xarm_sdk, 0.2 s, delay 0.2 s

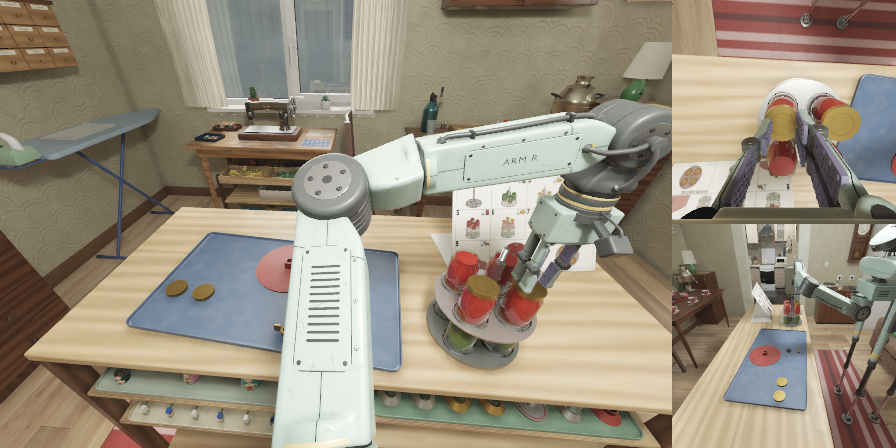R 598 -318 217, 0 0 -100, -4 100 1, 30. Base. Camera 245 6 557, 82 6 -57, 7 -100 0
arm.set_servo_cartesian([597.8, -317.8, 216.9, 179.7, -0.1, -177.9])
arm.set_gripper_position(211)
base.move(0.0, 0.0, 0.0)

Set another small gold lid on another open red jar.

arm.set_servo_cartesian([596.1, -245.4, 255.3, 180.1, 0.1, -179.8])
arm.set_gripper_position(444)
base.move(0.1, -0.1, 0.0)
